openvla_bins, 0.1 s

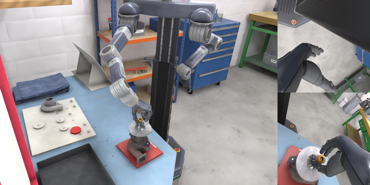R 10 131 1096, -3 86 50, 89 -20 40, 28, tips 15 25 124, 24 68 125, 6 68 125, -10 40 66, -21 39 60. L 371 -110 1642, 65 -24 72, 31 -79 -54, 96, tips 15 12 123, 21 -106 124, 4 -106 125, -13 -107 122, -28 -104 102. Base. Camera 869, 3 -86 -50

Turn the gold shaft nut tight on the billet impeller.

128 128 128 129 129 129 69 129 129 128 128 126 128 128 126 128 128 128 128 128 128 128 128 128 128 128 128 128 255 128 128 128 128 128 128 128 128 128 128 128 128 128 128 128 128 128 128
